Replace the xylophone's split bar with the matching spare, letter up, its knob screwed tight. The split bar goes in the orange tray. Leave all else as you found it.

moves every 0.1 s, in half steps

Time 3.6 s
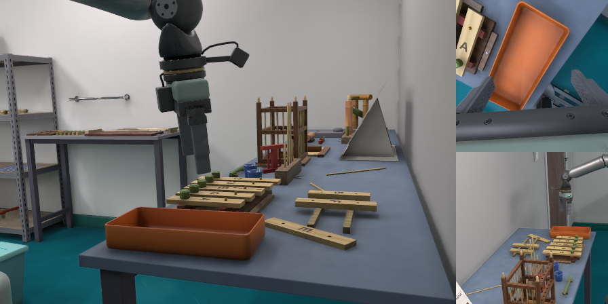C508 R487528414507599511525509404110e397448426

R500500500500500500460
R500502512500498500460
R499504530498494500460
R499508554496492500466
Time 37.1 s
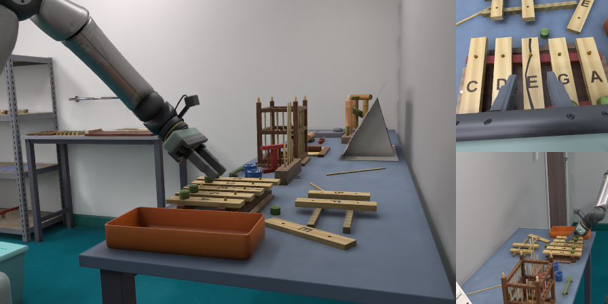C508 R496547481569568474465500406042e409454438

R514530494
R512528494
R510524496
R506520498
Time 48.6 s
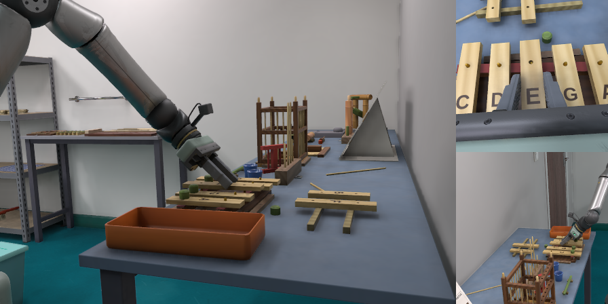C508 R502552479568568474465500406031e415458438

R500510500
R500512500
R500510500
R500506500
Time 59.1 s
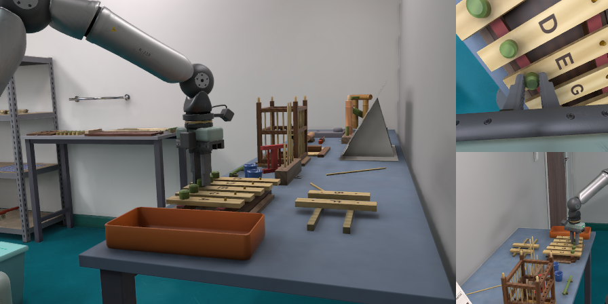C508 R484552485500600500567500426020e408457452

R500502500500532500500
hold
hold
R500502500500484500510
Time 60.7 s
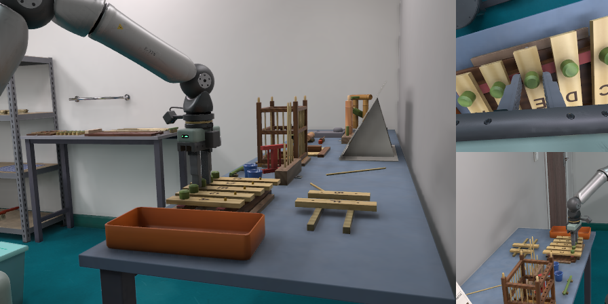C508 R485552485500600500541500591030e413457443

R500500500500396500500
R500500500500394500500
R500500500500394500500e515504476
R500500500500394502500
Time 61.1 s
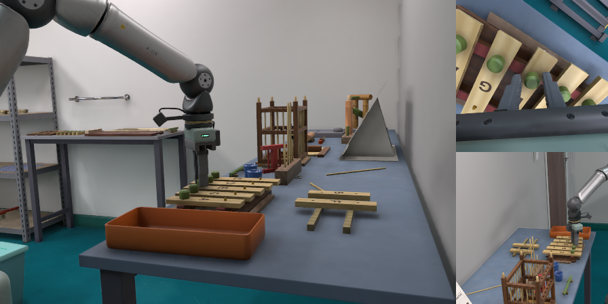C508 R484553485500600500462500593030e416458439

R500500498500396500500
R498500502500396500500
R500500500500394500500
R502500500500394500500
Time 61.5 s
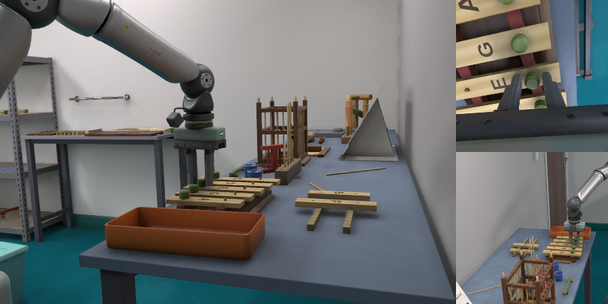C508 R485552485500600500407500536030e418458435

R500500500500394500500e517508476
R500500500500394500500
R500500500500396500500
R498500502500396500500
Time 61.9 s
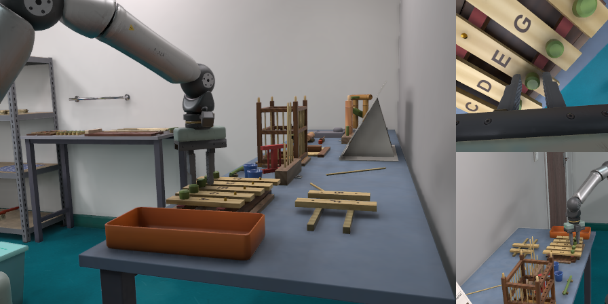C508 R485552485500600500410500457030e422460430

R500500500500394500500
R500500498500394500500e519512472
R500502500500394500500
R500500500500394500500
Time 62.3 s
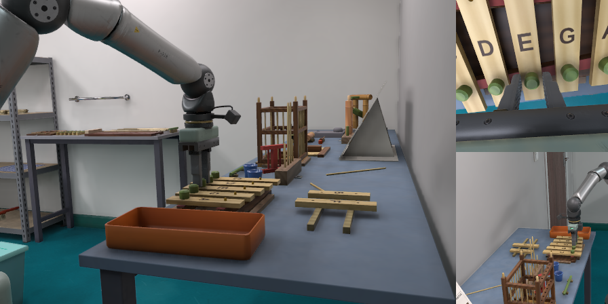C508 R485552485500600500470500405030e425463424

R500500500500396500500
R500500500500396500500
R500502500500398500500e525522469
R500500500500416500500
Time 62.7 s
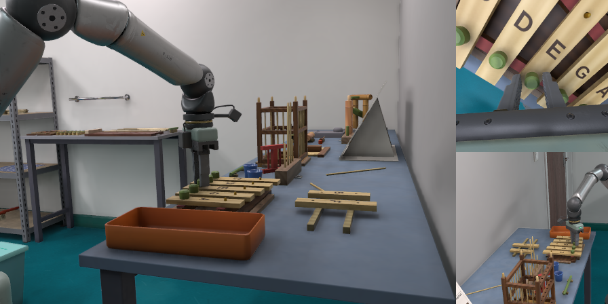C508 R484552485500600500547499412030e430466418

R500500500502440500500
R500500502500468500500
R500500500500490500500
hold
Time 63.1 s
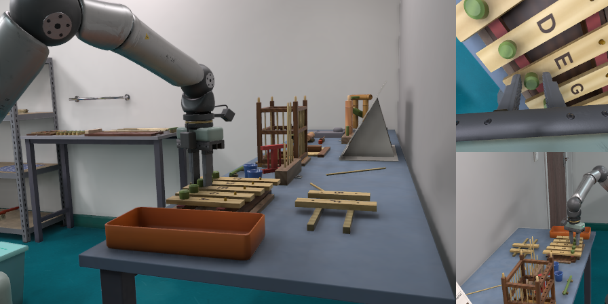C508 R485552485500600500571500429030e432468416

hold
R500502500500518500470
R498502500500538500500
R498500502500566500500
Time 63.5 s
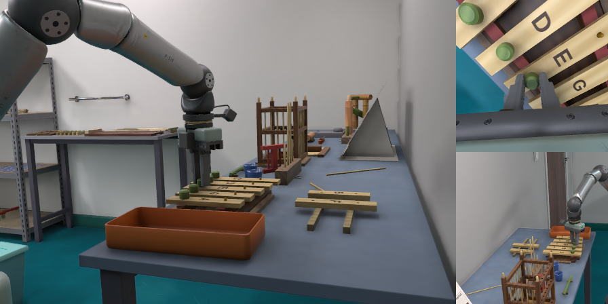C508 R485553485500600500560500420020e431467417

R498500502500592502500
R498500502500604502500
R498500500500606500500
R498500500500606500500
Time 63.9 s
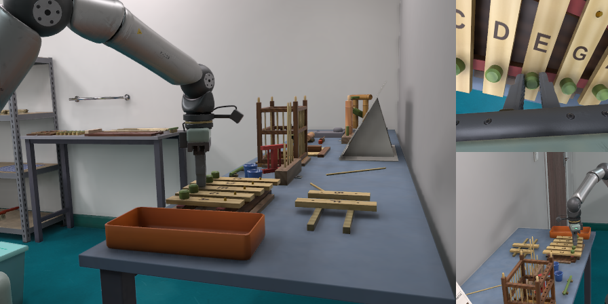C508 R484553485500600500489500401020e426463423

R500500500500606500500e483488524
R500500500500606500500
R500500500500606500500
R500500502500604500500
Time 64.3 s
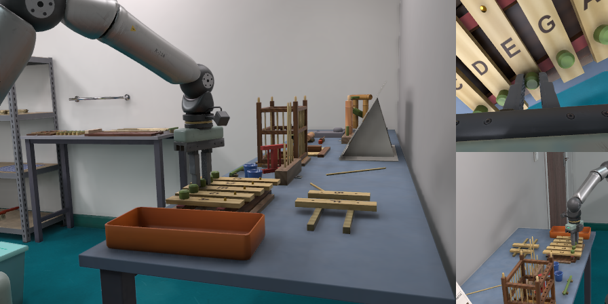C508 R484553485500600500420500440020e422460429

R500502502500604500500
R500502502500606500500
R500502500500606500500e490496518
R500502500500606500500
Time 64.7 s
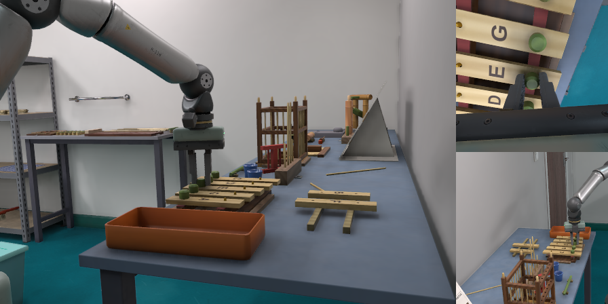C508 R484553485500600500401500517020e419459434

R500502500500606500500
R500502500500604500500
R500502500500604500500
R500502500500606500500
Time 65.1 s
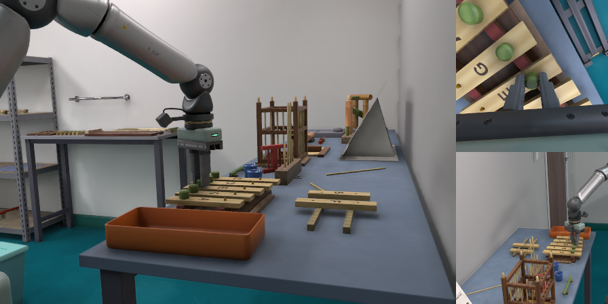C508 R484553485500600500444500583020e416458438

R500502500500606500500e494498514
R500502500500604500500
R500502500500604500500
R500502500500606500500
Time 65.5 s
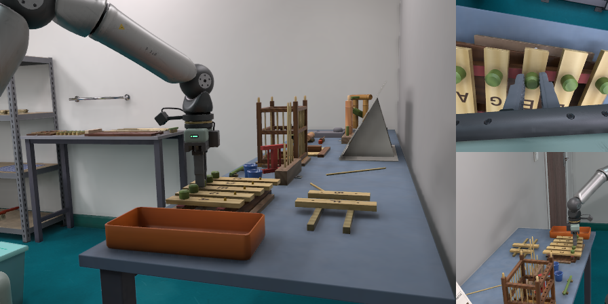C508 R484553485500600500522500597020e414457442

R500502500500606500500
R500502500502606500500
R500502500502606500500
R500502500500606500500
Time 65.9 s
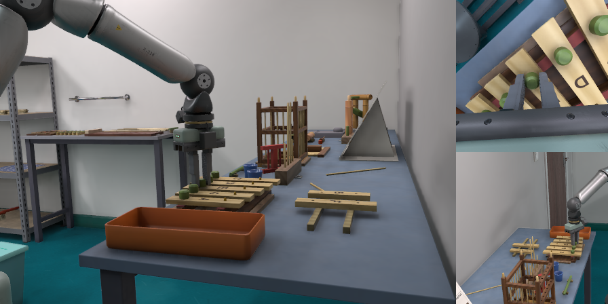C508 R484553485500600500586500550020e411457446

R500502500500604500500e494500512
R500502500500604500500
R500502500500606500500
R500502500500606500500
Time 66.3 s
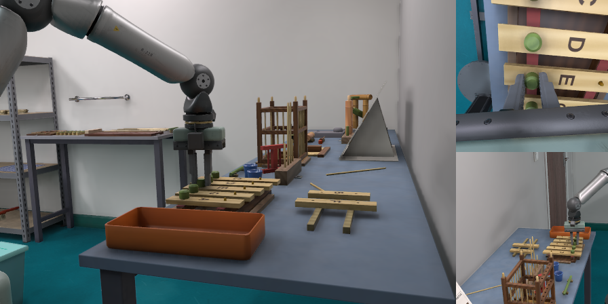C508 R484553485500600500596500472020e410457450

R500502500500602500500
R500502500500584500500
R500502500500560500500
R500502500500532500500
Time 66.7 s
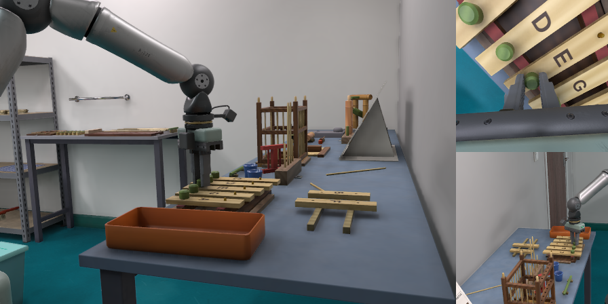C508 R484553485500600500560500420020e408458453

hold
hold
R500500500500484500510
R500500500500462500500
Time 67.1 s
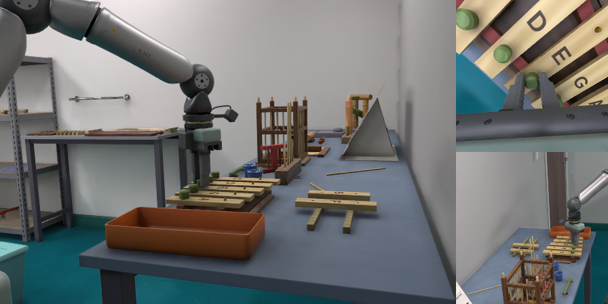C508 R484553486500600500560500420030e408458453

R500500500500432500500e508498482
R500500500500408500500
R500498500500398500500
R500498500500394500500
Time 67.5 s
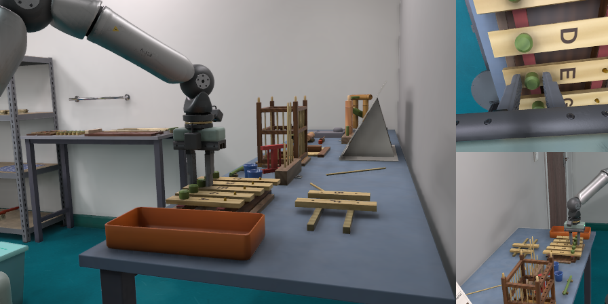C508 R484553486500600500596500472030e410457450

R500500500500394500500
R500500500500396500500
R500500500500396500500e511500478
R500500500500396500500
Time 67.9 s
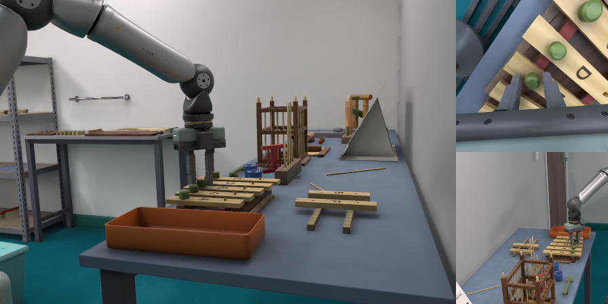C508 R484553486500600500586500550030e412457446

R500500500500394500500
R500500500500394500500
R500502500500396500500
R500502500500396500500
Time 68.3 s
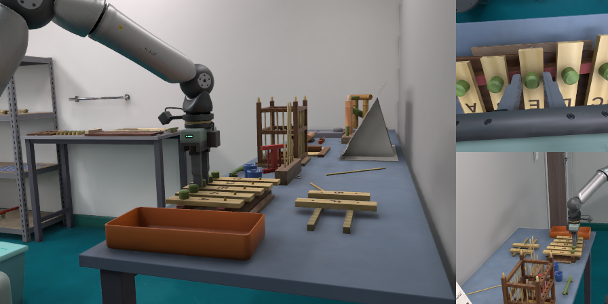C508 R484553486500600500523500597030e414457442

R500500500500396500500e513502478
R500500500500396500500
R500500500500394500500
R500500500500394500500
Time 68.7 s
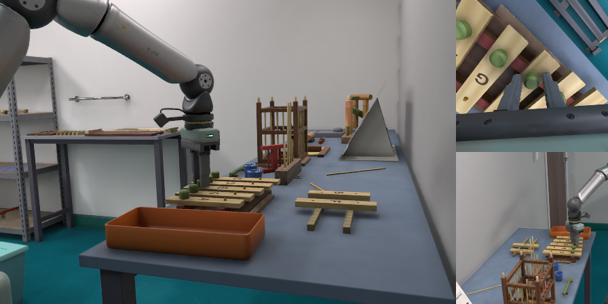C508 R484553486500600500445500584030e416458438

R500500500500396500500
R500500500500396500500
R500500500500394500500e517506476
R500500500500394500500
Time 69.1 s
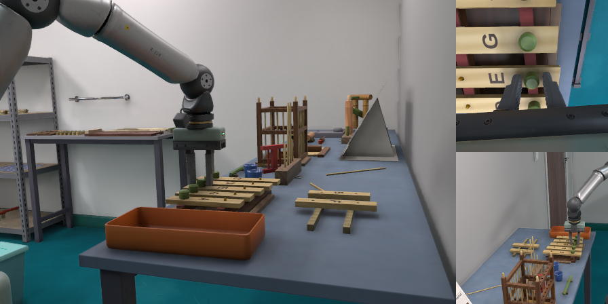C508 R484553486500600500402500518030e419459434

R500500500500396500500
R500500500500396500500
R500500500500396500500
R500500500500396500500e517510474
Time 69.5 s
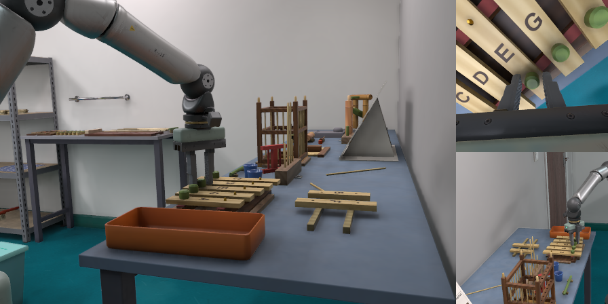C508 R484553486500600500419500441030e422460429

R500500500500394500500
R500500498500394500500
R500500502500396500500
R500502500500396500500e523518471
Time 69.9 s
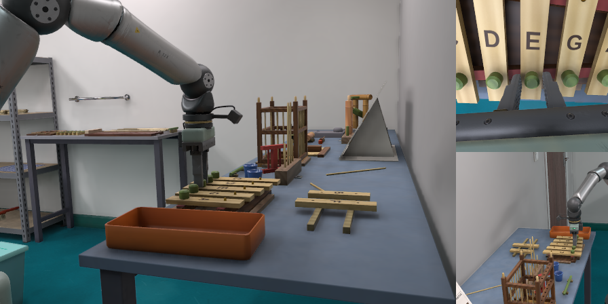C508 R484553486500600500487500401030e426463424

R500500500500396500500
R500500500500398500500
R500500500500416500500
R500500500502440500500
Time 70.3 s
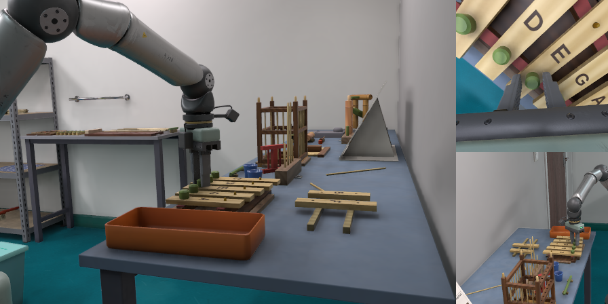C508 R484553485500600500558499418030e431467418

R498500500502468500500
R500500500500490500500
hold
hold
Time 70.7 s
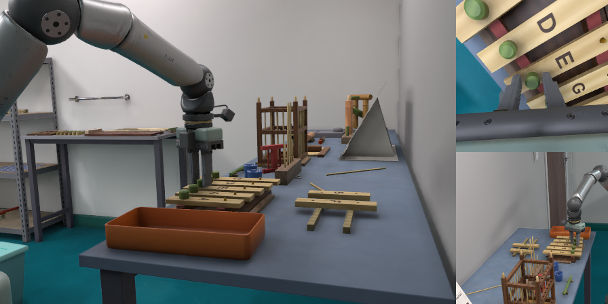C508 R484553486500600500569500428030e431468417

R500502500500518500470
R502502500500538500500
R500500500500566500500
R500500500500592500500
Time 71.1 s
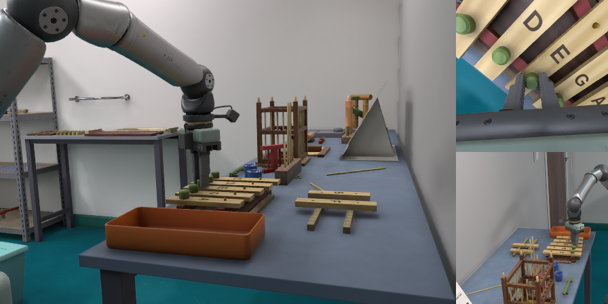C508 R484553485500600500545500411020e429466419

R500500500500602500500e483484524
R500500500500604500500
R500500500500606500500
R500500500500606500500
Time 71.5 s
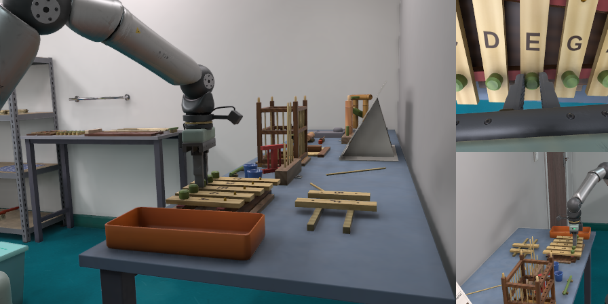C508 R484553485500600500467500406020e425462425

R500500500500604500500
R500500502500604500500
R500500502500604500500
R500500502500606500500e488494518
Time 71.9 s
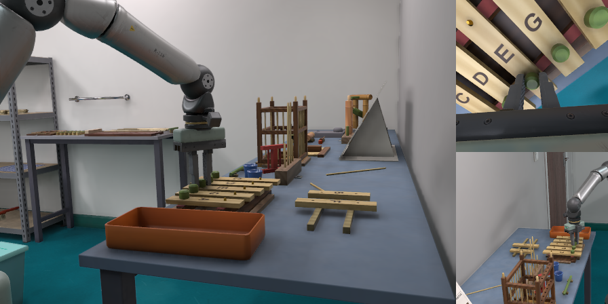C508 R484553485500600500409500459020e421460431

R500500500500604500500
R500500500500604500500
R500500500500606500500
R500500502500606500500
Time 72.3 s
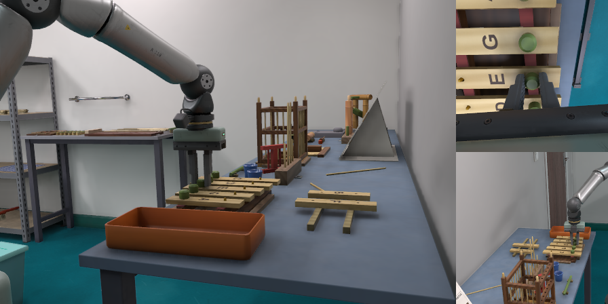C508 R484553485500600500408500538020e418459435

R500500500500604500500
R502500500500604500500
R502500500500604500500e492498514
R500500500500606500500
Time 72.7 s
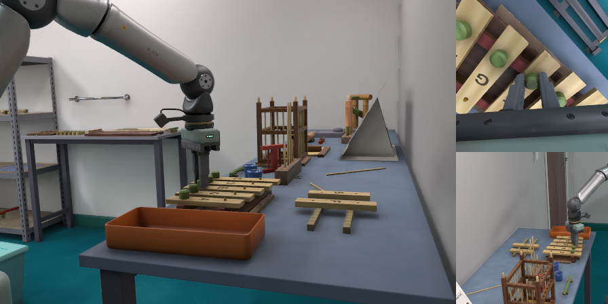C508 R484553485500600500464500593020e416458439

R500500500500606500500
R500500500500604500500
R500500500500604500500
R500500500500606500500
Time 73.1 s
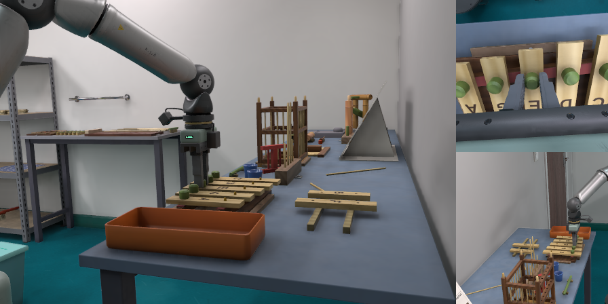C508 R484553486500600500543500590020e413457444

R500500500500606500500e494500512
R500500500500604500500
R500500500500604500500
R500500500500606500500
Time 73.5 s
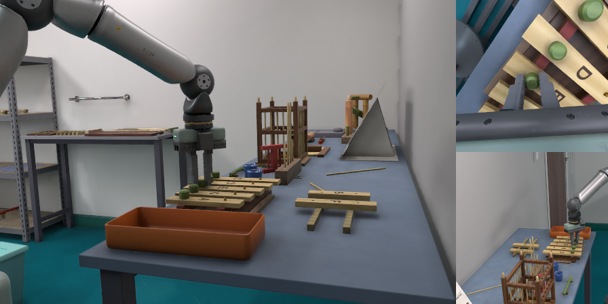C508 R484553486500600500595500531020e411457447

R500500500500606500500
R500500500500604500500
R500500500500604500500
R500500500500602500500
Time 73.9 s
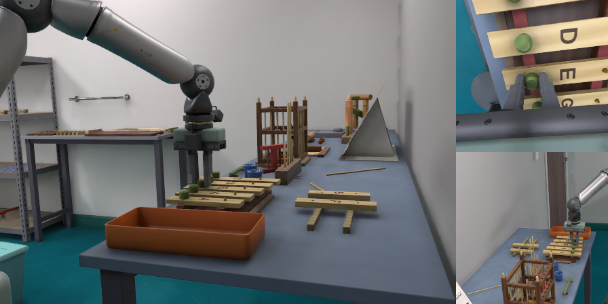C508 R484553486500600500588500452020e409458451

R500500500500584500500e496502510
R500500500500560500500
R500500500500532500500
hold
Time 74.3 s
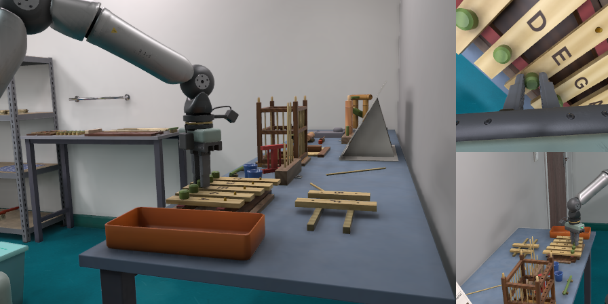C508 R484553486500600500556500417020e408458453

hold
R500500500500484500510
R500498500500466500500
R500498500500438500500
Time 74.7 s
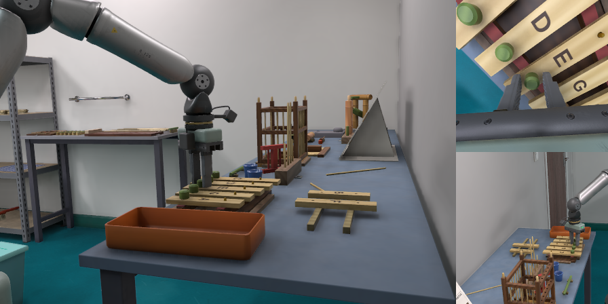C508 R485553485500600500566500425030e408458453

R500500500500414500500
R500500500500404500500
R500500500500402500500
R500500500500402500500
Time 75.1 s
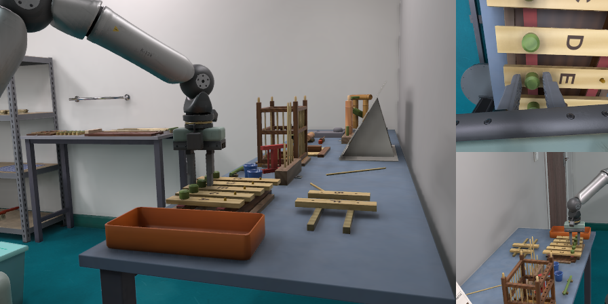C508 R484553486500600500599500486030e410457450

R500500500500402500500e513498478
R500500500500402500500
R500500500500402500500
R498500502500402500500
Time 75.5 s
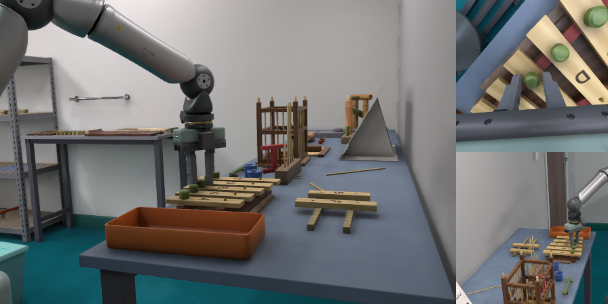C508 R484553486500600500582500558030e412457445

R500500498500400500500
R500500498500402500500
R500502500500402500500
R500502500500402500500
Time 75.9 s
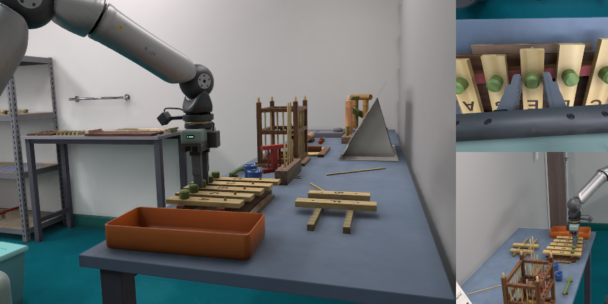C508 R484553486500600500519499598030e414457442

R500500500498402500500e514504480
R500498500498402500500
R502500500500406500500
R500500500500422500500
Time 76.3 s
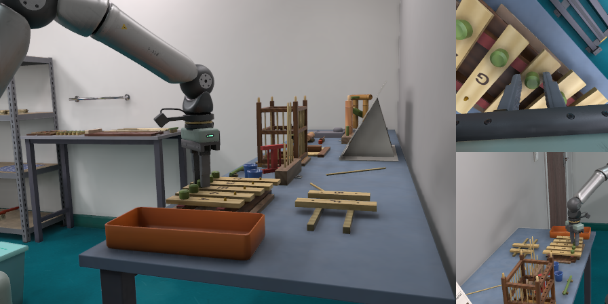C508 R485553485500600500447500585030e416458438

R500500500500444500500
R498500500500470500500
hold
R500500500
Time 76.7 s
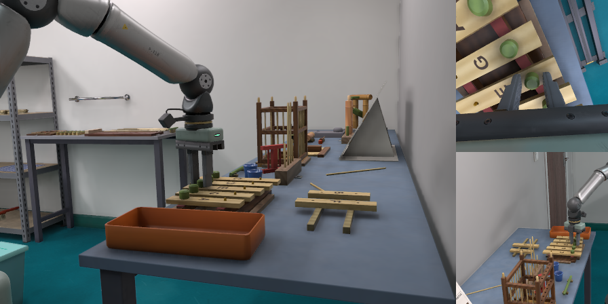C508 R484553485501600500426500568030e417458437

hold
R500500500500502500470
R500502500500516500500
R500502500500536500500
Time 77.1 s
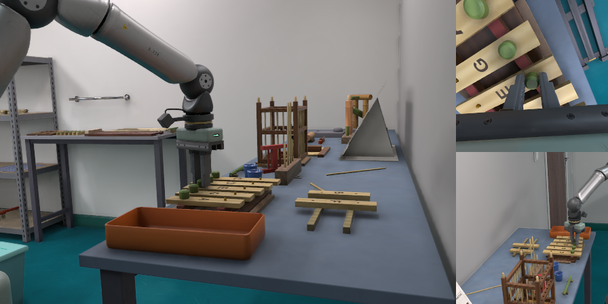C508 R484553485500600500433500574020e417458437

R500502500500566500500
R500504500500592500500
R500504500500604500500
R500506500500606500500e494500514
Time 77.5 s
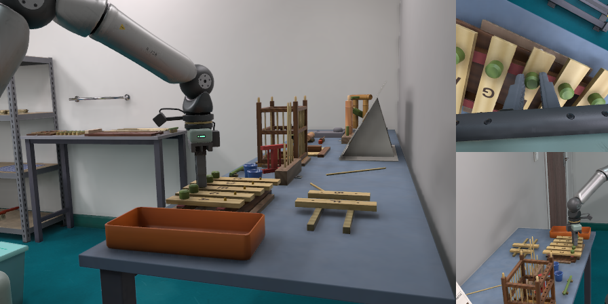C508 R484553485500600500496500600020e415457441

R500506500500606500500
R500506500502606500500
R500506500502608500500
R500506500500606500500
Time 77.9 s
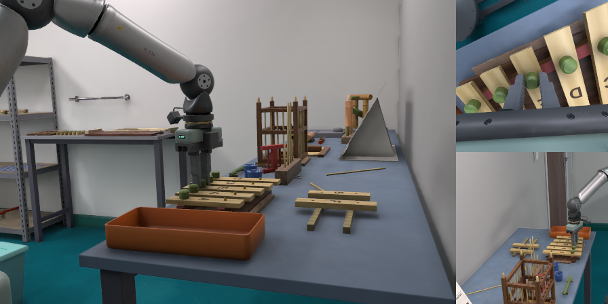C508 R484553486500600500570500571020e413457444

R500506500500598500500
R500506500500592500500
R500504500500582500500
R500504500500574500500
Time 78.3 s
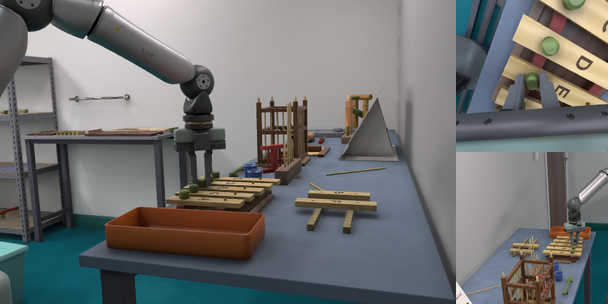C508 R484553486500600500599500514020e411457448

R500504500500570500500e498502506
R500504500500566500500
R500504500500564500500
R500504500500560500500
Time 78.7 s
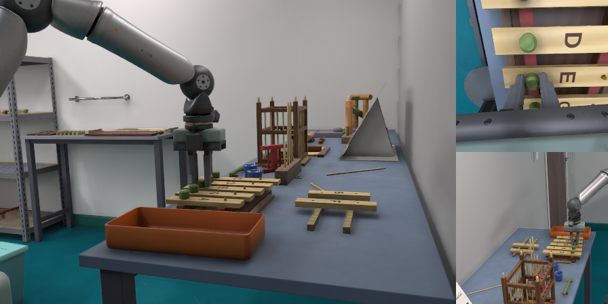C508 R484553486500600500594500466020e410458450

R500502500500538500500
hold
hold
R500502500500502500517
